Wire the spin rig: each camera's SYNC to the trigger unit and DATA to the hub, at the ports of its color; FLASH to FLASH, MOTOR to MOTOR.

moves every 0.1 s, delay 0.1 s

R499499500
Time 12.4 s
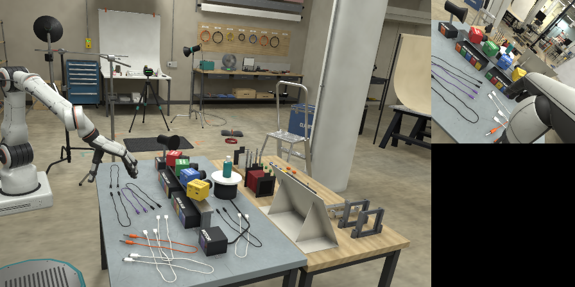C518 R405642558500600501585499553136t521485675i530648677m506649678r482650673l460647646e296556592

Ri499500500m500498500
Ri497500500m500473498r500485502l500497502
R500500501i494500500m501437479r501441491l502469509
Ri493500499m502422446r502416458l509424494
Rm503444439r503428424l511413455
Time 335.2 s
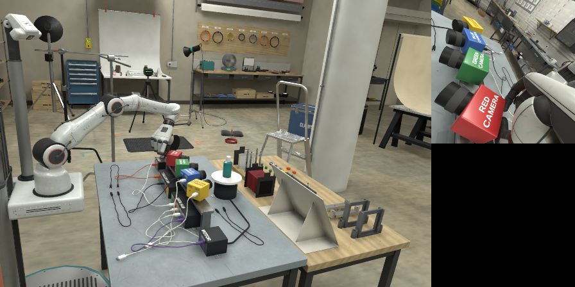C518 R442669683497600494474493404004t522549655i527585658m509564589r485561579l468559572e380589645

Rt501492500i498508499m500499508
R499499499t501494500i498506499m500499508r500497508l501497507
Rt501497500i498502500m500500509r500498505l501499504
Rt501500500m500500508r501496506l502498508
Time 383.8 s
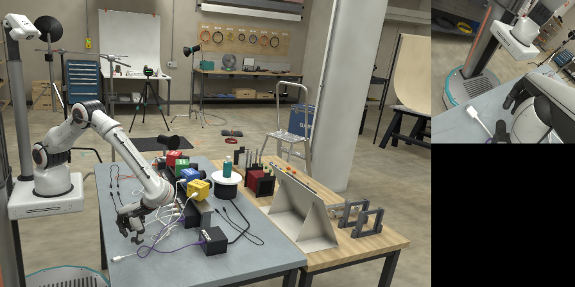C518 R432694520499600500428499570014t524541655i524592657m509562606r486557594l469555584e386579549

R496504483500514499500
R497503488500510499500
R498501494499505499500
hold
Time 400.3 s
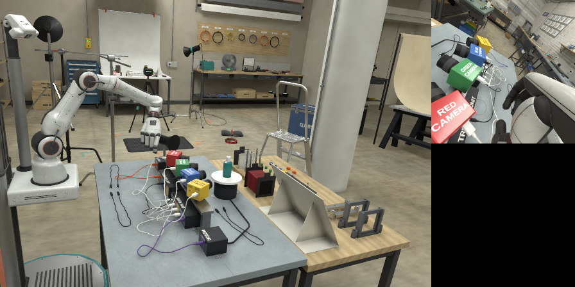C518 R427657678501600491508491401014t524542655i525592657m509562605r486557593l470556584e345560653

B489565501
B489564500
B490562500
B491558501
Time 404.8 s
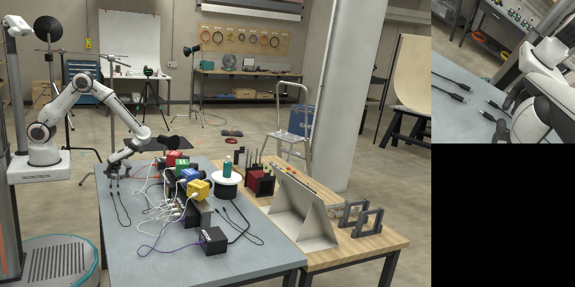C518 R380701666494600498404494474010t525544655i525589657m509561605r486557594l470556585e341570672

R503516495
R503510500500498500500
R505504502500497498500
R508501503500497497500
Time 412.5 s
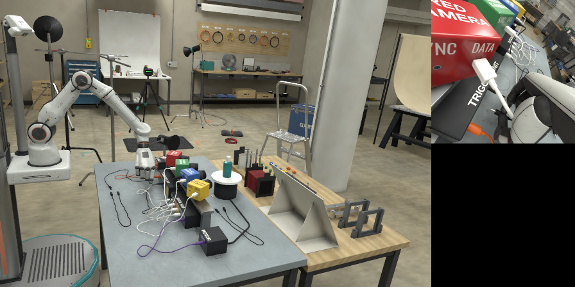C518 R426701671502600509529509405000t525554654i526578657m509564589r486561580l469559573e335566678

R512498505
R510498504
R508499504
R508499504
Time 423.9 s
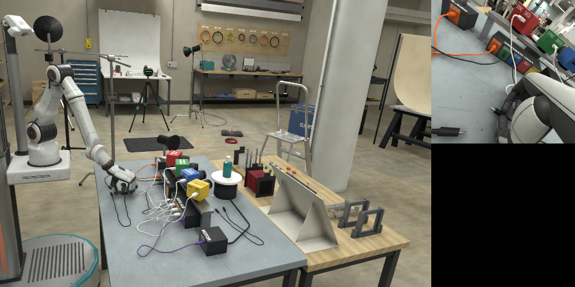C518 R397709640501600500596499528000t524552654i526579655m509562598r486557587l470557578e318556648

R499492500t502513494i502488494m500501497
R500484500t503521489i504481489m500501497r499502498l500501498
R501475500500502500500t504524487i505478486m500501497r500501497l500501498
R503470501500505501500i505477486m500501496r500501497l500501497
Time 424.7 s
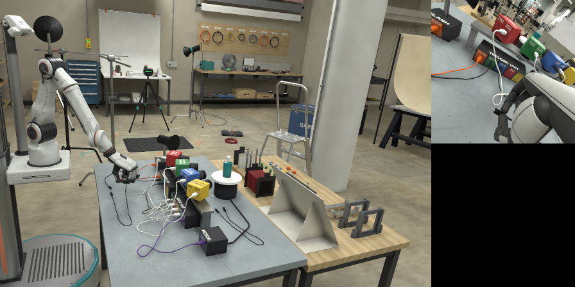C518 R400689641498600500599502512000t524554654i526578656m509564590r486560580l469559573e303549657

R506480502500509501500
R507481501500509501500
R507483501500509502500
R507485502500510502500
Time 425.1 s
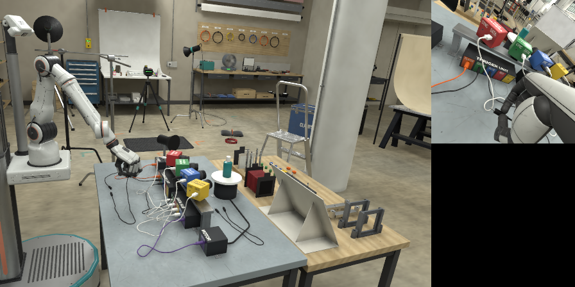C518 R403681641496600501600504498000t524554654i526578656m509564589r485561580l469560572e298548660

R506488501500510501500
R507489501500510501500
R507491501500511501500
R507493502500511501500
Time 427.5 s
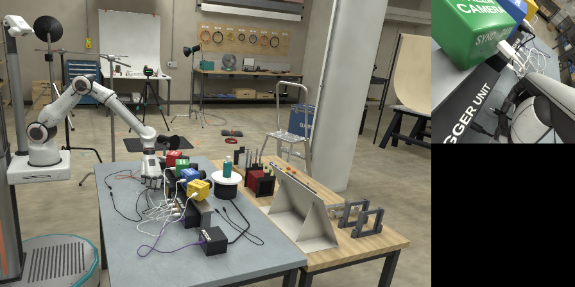C518 R434701648492598517536519409000t524554654i527578656m509564589r485561580l469560572e340569666

hold
hold
hold
R501499501501502499500
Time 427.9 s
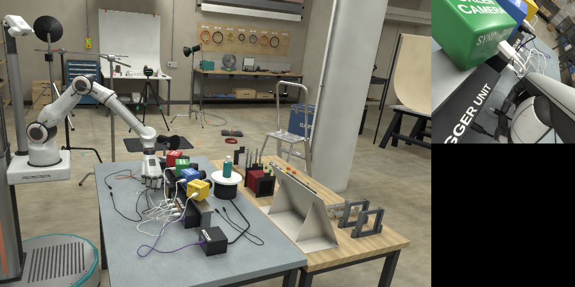C518 R434701648493598518536519409000t524554654i527578656m509564589r485561580l469560572e340569666

R503500502501505498500
R505500503501505498500
R506500503500504499500
R507499503500503499500t504525486i505476485
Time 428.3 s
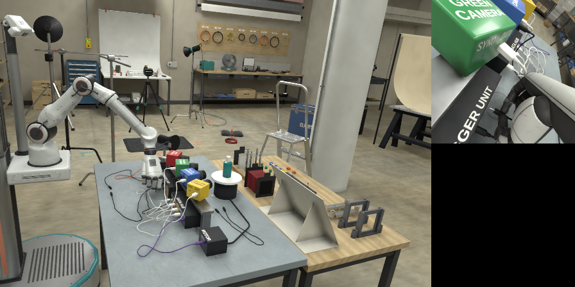C518 R437701649496598519531519407000t524554654i527578656m509564589r485561580l469560572e341570666

R507500504
R507499505
R508498505
R508498505
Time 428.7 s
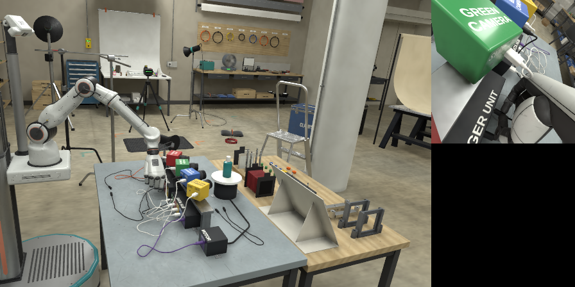C518 R440701651497598519529519406000t524555654i526579657m509564589r485561580l469560572e343572667

R509498506500499500500
R510498507
R511497507
R509497506
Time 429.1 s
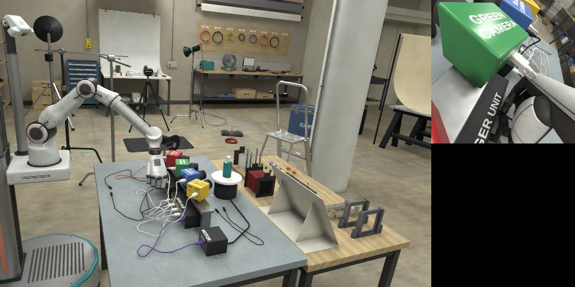C518 R443701652497598520529520406000t523555654i526579657m509564589r485561580l469560572e345574667

hold
hold
hold
hold
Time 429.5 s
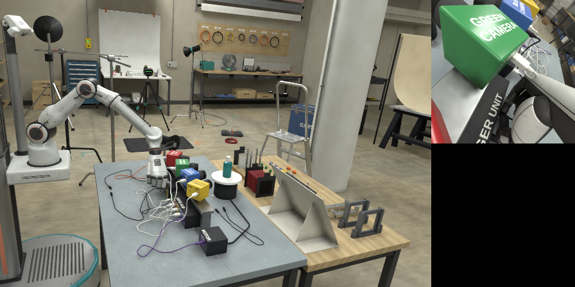C518 R443701652498598520529520406000t522555654i526579657m509564589r485561580l469560572e345573667

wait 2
R501497502
R497497499
R496498499
hold
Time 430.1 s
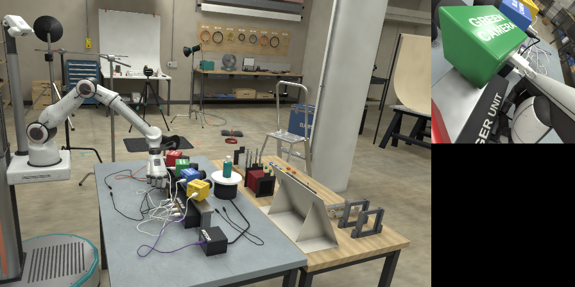C518 R442701652498598520530520406000t523555654i526579657m509564589r485561580l469560572e344572667

hold
Rt503519490i504481489
Rt501507497i501493497
Rt500499500i500501500
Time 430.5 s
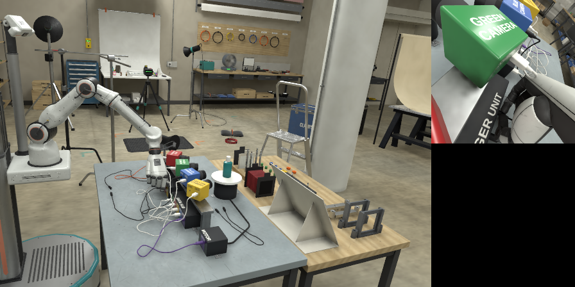C518 R442701652498598520530519407000t524554654i526579657m509564589r485561580l469560572e344572667

Rt500499500
Rt500498500i500502500
Rt500498500i500502500
Rt499494500i499506500m500499502r500499502l500499502
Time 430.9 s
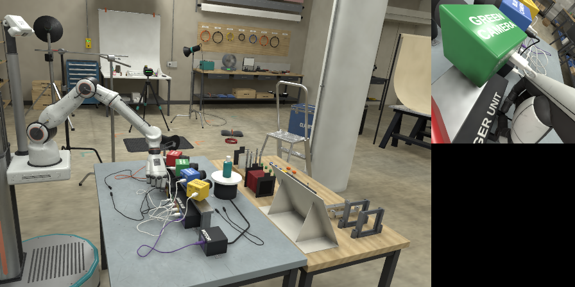C518 R442701651497598519530519407000t524552654i526581657m509564589r485561580l469560572e344572667

Rt500491500i499509499m500499508r500498506l500500504
Rt500493500m500497511r500498505l501498505
Rt501497500i500503500m500498511r500498509l502497508
Rm499499508
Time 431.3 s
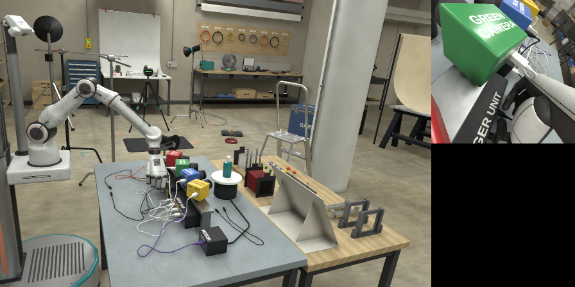C518 R442701651497598519530519407010t524544654i525590656m509561600r486558586l469557578e344572667

Rr500499507l500500504
Rm500501503r500500503l500500503
Rr500500502
R499497499r500500501
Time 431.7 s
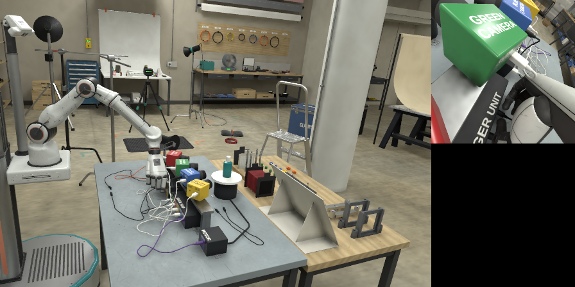C518 R442701651497598519530519407010t524544654i525590657m509562605r486557593l469556584e344572667

R498491498
R496484496
R488477494
R481474492
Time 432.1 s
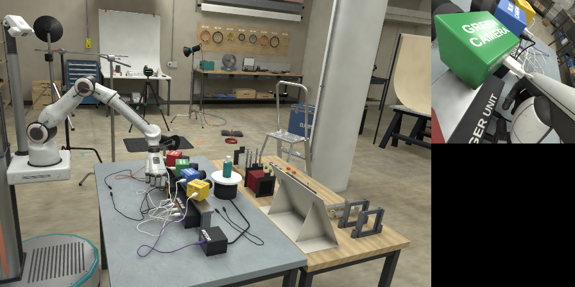C518 R440695650497598519530519407010t524544654i525589657m509562605r486557594l469556584e340569666

R480477493
R484485495
R491492497
hold
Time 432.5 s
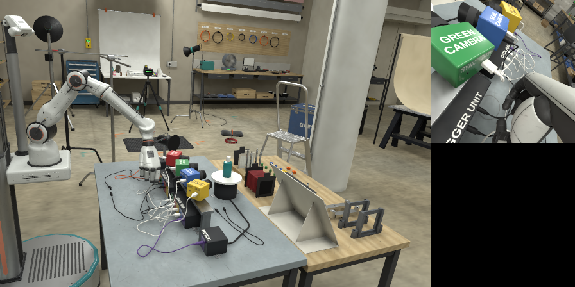C518 R433688648497598519530519407010t524544654i525589657m509562605r486557594l469556584e333563666

hold
hold
R491499501499503500500
R483499503499508500500
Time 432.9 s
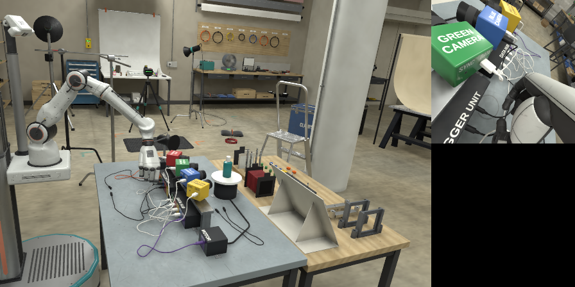C518 R432688648497598519528519406010t524544654i525589657m509562605r486557594l469556584e333563666

R474499504498513499500
R469500505497515500500
R465500506497517500500
R465500506497518501500
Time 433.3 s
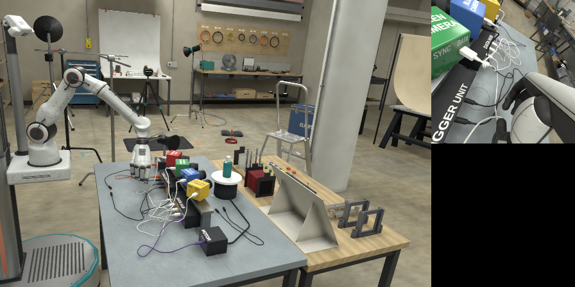C518 R420688650502599516507515401010t524544654i525589657m509562605r486557594l469556584e328559668

R464499506497518501500
R465499506497517501500
R465500506498517502500
R466500506498517502500
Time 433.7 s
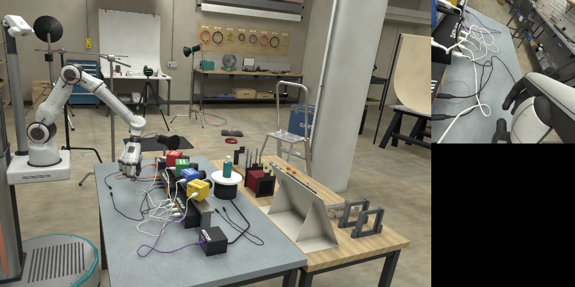C518 R405688653505599510480511403010t524544654i525589657m509562605r486557594l469556584e323557671

R465500506498518503500
R466500506498518503500
R466502506498517503500
R466504505498517503500
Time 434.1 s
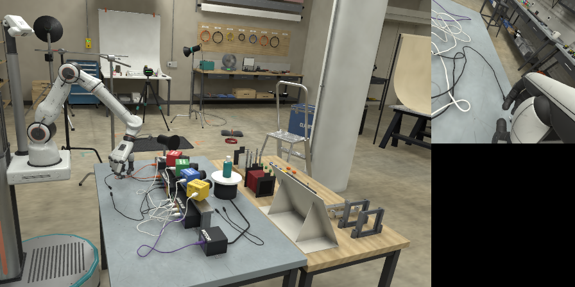C518 R390689656505600506455507411010t524544654i525589657m509562605r486557594l469556584e320555672

R465506505498518503500
R466508506498518503500
R466512506498518503500
R468514505499517503500
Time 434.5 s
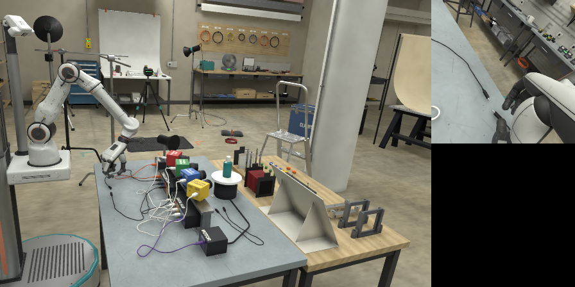C518 R376692659503600501433503426010t524544654i525589657m509562605r486557594l469556584e320555673

R474512504500513503500
R482508503500509502500
R490504501500505501500
hold
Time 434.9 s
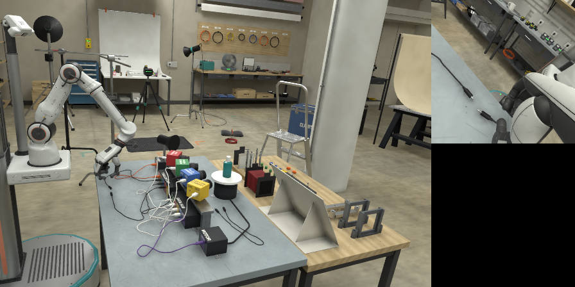C518 R367697661501600500422500437010t524544654i525589657m509562605r486557594l469556584e321556673

hold
hold
R503507496
R507514493
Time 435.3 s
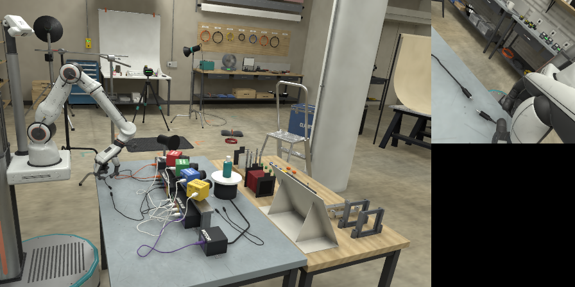C518 R368697660500600500422500437010t524544654i525589657m509562605r486557594l469556584e322557673

R509518492
R508518493
R504515495500500500500
R501512498
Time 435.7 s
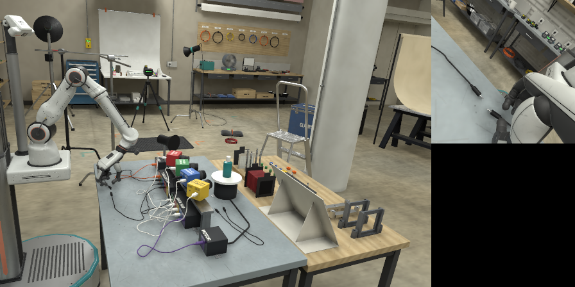C518 R371705657500600500422500437010t524544654i525589657m509562605r486557594l469556584e330561673

R500509499
R499508500
R499504500
hold
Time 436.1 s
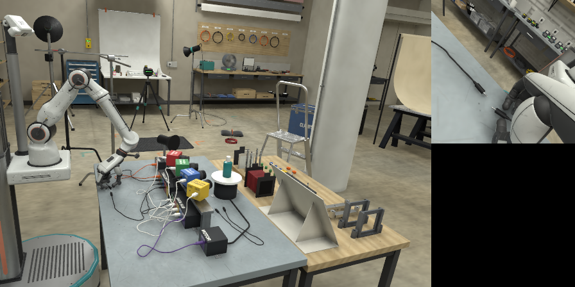C518 R371709657500600500422500437010t524544654i525589656m509562605r486557594l469556584e332563673

hold
Rt500505500i500496500
hold
hold
Rt500502500i500496501
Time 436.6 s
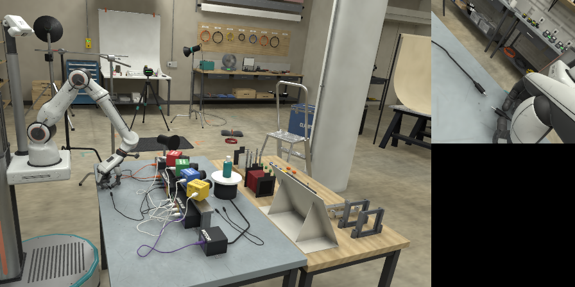C518 R371709657500600500422500437003t524549654i525586656m509562605r486557594l469556584e332563673

Rt500502500
Ri500496501
Rt500503500i500496500
Rt500503500i500496500
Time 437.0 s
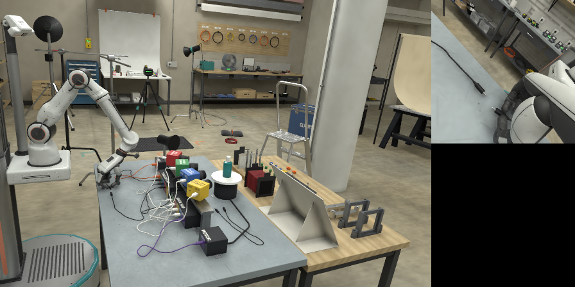C518 R371709657500600500422500437000t524551654i526582656m509562605r486557594l469556584e332563673

Rt500504500i500499500
Rt500500499
Rt500502498i500497499m500500496r500500496l501500497
Rm500499495l501501496
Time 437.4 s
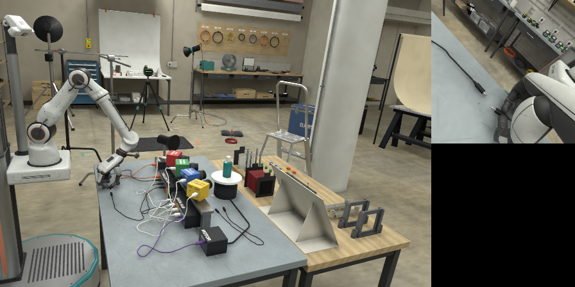C518 R371709657500600500422500437000t524552654i526581656m509562605r486557593l469556583e332563673

Rr500500496
Rt501503499m500500495r500500496l501501497
Rm500500495r500501496l501501497
Rr500501496l500501497
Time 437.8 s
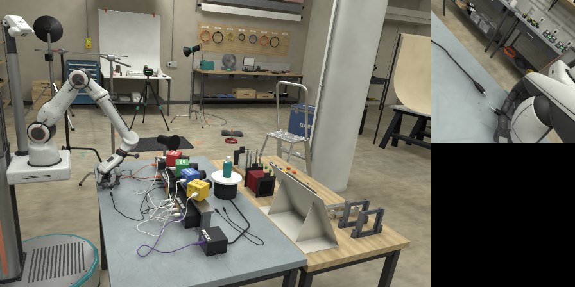C518 R371709657500600500422500437000t524552654i526580656m509562598r486557587l470557579e332563673

Rm500500496r500501496l500501497
R499496500t501509496i501492496m500501497r500501497
R500489500t502517492i503484492r500502498
R503480500500499500500t504524487i505477486m500501498r500502498l500500499
